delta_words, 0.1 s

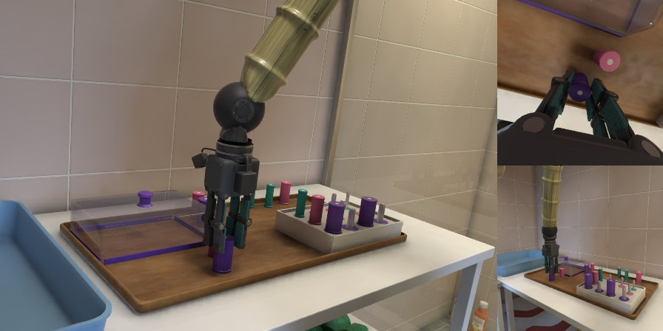R -9 304 783, 0 100 1, 78 0 63, 33. Camera 372, 2 21 98, 99 -11 0

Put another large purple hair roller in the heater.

R right 1 up 14 away 1 tipaway 0 close 9
